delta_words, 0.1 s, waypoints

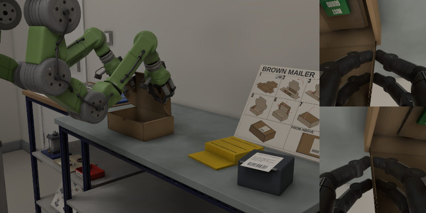R 16 311 1444, 26 85 46, -81 -6 58, 0, tips 19 -8 146, 18 5 145, -18 7 146, -18 -6 146. L -134 309 1615, 49 85 20, -48 7 87, 0, tips 19 8 145, 18 -5 144, -18 -8 145, -18 6 145. Base. Camera 462, 0 23 97, 100 1 0

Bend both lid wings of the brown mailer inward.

R left 1 up 2 away 1 ccw 1t500505498i500494497m500494497r500506497 L right 1 up 1 near 1 cw 1t500490495i500512494m500515492r500486492 B501500500
